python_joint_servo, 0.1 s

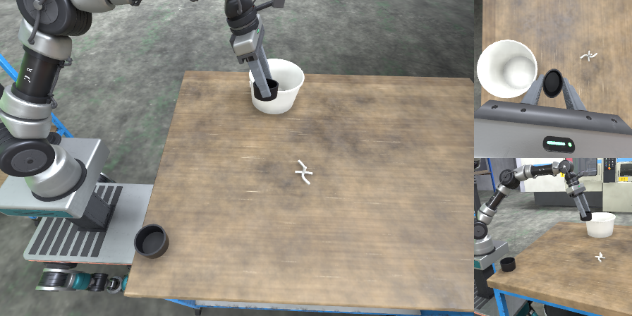R joints 132 -39 130 60 23 70 -164, 654 200 1238, 39 -5 -92, -15 -99 0, 48. Torso joints 245. Camera 588 -346 1657, -2 57 -82, 100 4 0
arm.servo_j([2.311, -0.675, 2.272, 1.046, 0.396, 1.224, -2.865])
arm.gripper.move(0.048)
torso.move(0.245)

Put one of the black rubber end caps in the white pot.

arm.servo_j([2.300, -0.745, 2.306, 0.907, 0.423, 1.256, -2.867])
arm.gripper.move(0.046)
